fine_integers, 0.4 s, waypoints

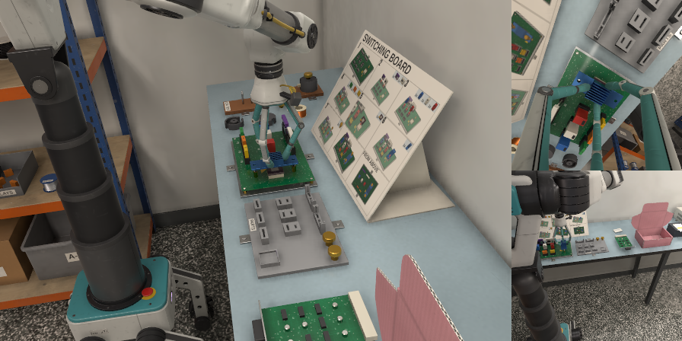R 491 -147 50, -1 -1 -100, -100 -3 1, 36, tips 0 -21 199, 22 13 199, -23 14 199. Base. Camera 388 -1090 616, 5 84 -53, 99 -12 -9
49144,-14693,4971,22496,-21756,-43,3650,0,-2102,19866,2198,1332,19933,-2335,1400,19898,0,0,0

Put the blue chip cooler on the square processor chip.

49163,-14640,3983,22513,-21748,-32,2163,0,-1603,19766,104,822,19333,-235,900,19298,0,-5,1
